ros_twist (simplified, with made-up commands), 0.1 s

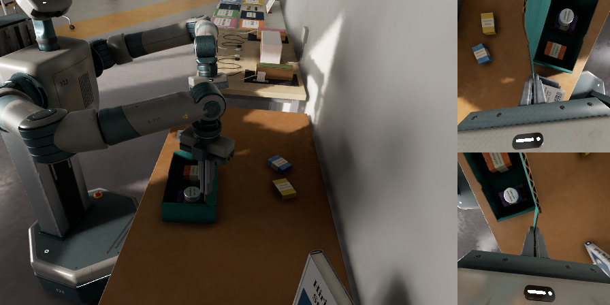R 731 -283 190, 1 0 -100, 98 -18 1, 2. L 627 65 180, 16 -18 -97, -75 -67 0, 2. Base. Camera 943 -899 787, -20 78 -59, 96 28 5

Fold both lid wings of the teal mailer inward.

right_twist: {linear: {x: -0.073, y: 0.043, z: 0.000}, angular: {x: 0.01, y: 0.03, z: -1.43}}
right_gripper: {position: 0.000}
left_twist: {linear: {x: -0.040, y: -0.089, z: 0.000}, angular: {x: 0.00, y: 0.00, z: 1.45}}
left_gripper: {position: 0.000}
cmd_vel: {linear: {x: 0.000, y: 0.000}, angular: {z: 0.00}}
